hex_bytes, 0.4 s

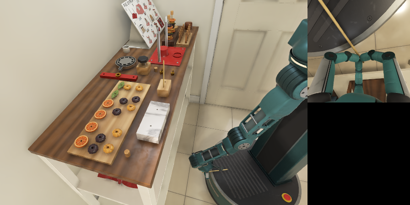R 259 1113 501, 12 99 1, -84 10 -53, 3, tips 0 -8 137, 11 6 137, -8 4 137. Base. Camera 1356, -5 69 73, 100 7 0

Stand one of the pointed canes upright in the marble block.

8097F179C800800800FFF800800800800800800800800800800800800
